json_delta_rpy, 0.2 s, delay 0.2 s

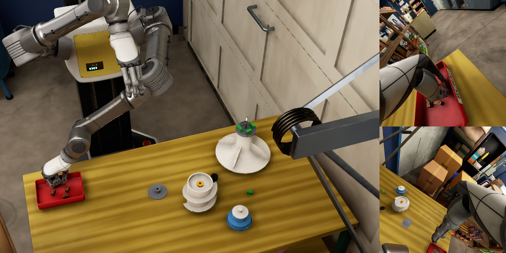R 614 9 528, 0 0 -100, 100 0 0, 104, tips 9 -10 133, 25 112 135, 7 113 135, -11 113 131. L 510 -292 23, 0 -1 -100, -1 100 -1, 11, tips 15 -30 134, 17 -66 136, 7 -49 68, -11 -46 60. Base. Camera 1824 -237 1544, -67 24 -70, 33 95 1

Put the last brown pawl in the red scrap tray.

{"left": {"position": {"x": -0.5, "y": 0.1, "z": 7.1}, "grip": 0.17, "thumb": {"thumb_x": -0.6, "thumb_y": 4.7, "thumb_z": 0.0}, "index": {"index_x": -0.6, "index_y": -6.8, "index_z": 0.2}, "middle": {"middle_x": 0.0, "middle_y": 0.5, "middle_z": 1.5}, "ring": {"ring_x": 0.0, "ring_y": 0.0, "ring_z": 1.6}}}
